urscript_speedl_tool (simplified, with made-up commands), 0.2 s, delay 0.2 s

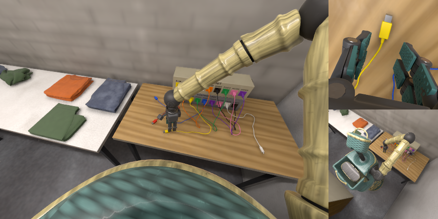R 43 630 414, 1 100 0, -16 0 99, 48. Base. Camera 702, 0 76 65, 100 0 0

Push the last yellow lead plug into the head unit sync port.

speedl(in_tool([0.000, -0.001, 0.005, 0.00, 0.00, 0.00]), a=5)
rq_move(145)
set_base([0.000, 0.000, 0.00])
